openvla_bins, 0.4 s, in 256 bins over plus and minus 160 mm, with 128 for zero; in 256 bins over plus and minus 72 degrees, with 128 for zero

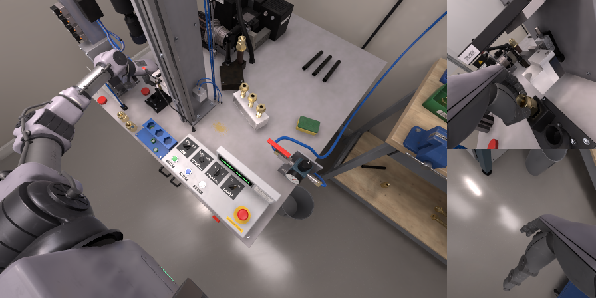R 221 796 808, -28 86 43, 51 -24 83, 96, tips 15 -12 123, 26 106 124, 5 106 125, -16 106 122, -40 102 103. L -297 -310 848, 13 22 97, -81 58 -2, 25, tips 15 -26 124, 22 -65 125, 5 -66 125, -12 -43 56, -28 -40 51. Base. Head 40 68. Camera 1635, 0 -37 -93

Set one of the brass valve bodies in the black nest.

128 128 128 128 128 128 255 128 128 128 128 128 128 128 128 128 128 128 128 128 128 128 129 129 133 129 129 128 26 128 128 128 128 128 128 128 128 128 128 128 128 128 128 128 128 128 128 128 128
